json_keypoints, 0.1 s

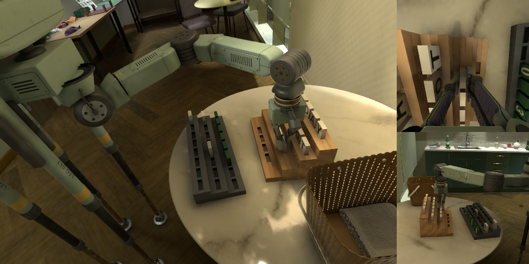R 790 -111 843, 0 0 -100, -100 8 0, 11. Base. Camera 596 -577 1346, -9 75 -65, 98 -6 -19
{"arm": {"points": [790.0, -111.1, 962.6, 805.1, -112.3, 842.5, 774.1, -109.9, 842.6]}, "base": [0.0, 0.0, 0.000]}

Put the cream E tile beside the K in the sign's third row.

{"arm": {"points": [790.0, -111.0, 961.6, 812.6, -112.9, 841.5, 766.6, -109.3, 841.6]}, "base": [-0.1, 0.0, 0.000]}
